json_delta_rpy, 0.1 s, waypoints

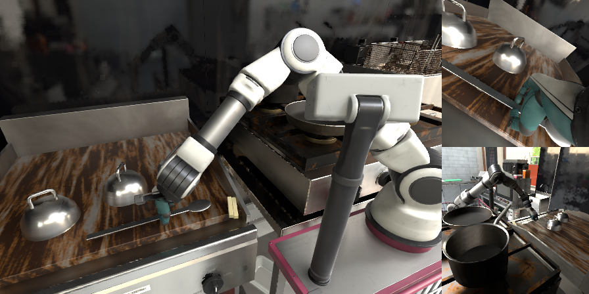R 529 509 6, 0 10 -100, 100 6 1, 6, tips 18 32 107, 18 60 108, 6 45 63, -10 42 56. Camera -6 533 497, 83 -32 -46, -36 -93 -1

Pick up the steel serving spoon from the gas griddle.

{"arm": {"position": {"x": -27.7, "y": -4.5, "z": 3.0}, "rotation": {"roll": -0.5, "pitch": 0.1, "yaw": -0.1}, "grip": 0.00, "thumb": {"thumb_x": 0.6, "thumb_y": 9.6, "thumb_z": -4.7}, "index": {"index_x": 1.8, "index_y": -9.9, "index_z": -5.3}, "middle": {"middle_x": 0.0, "middle_y": 0.0, "middle_z": -0.1}, "ring": {"ring_x": 0.0, "ring_y": 0.0, "ring_z": -0.1}}}
